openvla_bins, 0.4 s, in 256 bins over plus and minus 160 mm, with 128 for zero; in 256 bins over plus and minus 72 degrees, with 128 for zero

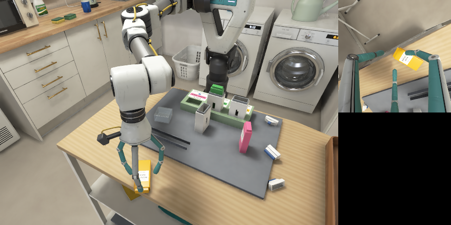R -78 187 603, 4 87 50, 0 -50 87, 72, tips 0 -42 199, 36 21 199, -37 22 200. Base. Camera 601, -3 -77 -64

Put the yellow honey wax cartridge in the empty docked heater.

127 131 130 128 128 128 105 128 128 128 128 128 128 128 128 128 128 128 128
